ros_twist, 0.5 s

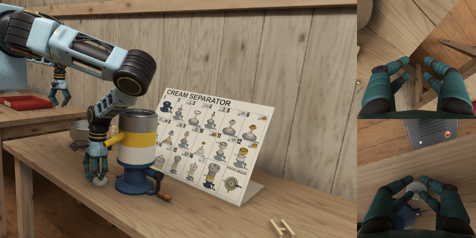R 293 -201 34, -6 1 -100, 25 97 0, 12, tips 19 -14 131, 19 14 130, -19 14 131, -19 -14 131. L 515 446 164, 0 0 -100, -65 76 0, 26, tips 19 21 131, 19 -21 131, -19 -21 131, -19 21 131. Base. Camera -246 -964 473, 78 59 -22, 62 -78 9

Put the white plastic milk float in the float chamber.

right_twist: {linear: {x: 0.000, y: 0.000, z: 0.040}, angular: {x: 0.00, y: 0.00, z: -0.02}}
right_gripper: {position: 0.000}
right_thumb: {thumb_x: 0.000, thumb_y: 0.017, thumb_z: -0.007}
right_index: {index_x: 0.000, index_y: -0.026, index_z: -0.011}
right_middle: {middle_x: 0.000, middle_y: -0.027, middle_z: -0.012}
right_ring: {ring_x: 0.000, ring_y: 0.026, ring_z: -0.010}
left_twist: {linear: {x: 0.000, y: 0.000, z: 0.000}, angular: {x: 0.00, y: 0.00, z: 0.00}}
left_gripper: {position: 0.026}
left_thumb: {thumb_x: 0.000, thumb_y: 0.000, thumb_z: 0.000}
left_index: {index_x: 0.000, index_y: 0.000, index_z: 0.000}
left_middle: {middle_x: 0.000, middle_y: 0.000, middle_z: 0.000}
left_ring: {ring_x: 0.000, ring_y: 0.000, ring_z: 0.000}
cmd_vel: {linear: {x: 0.000, y: 0.000}, angular: {z: 0.000}}
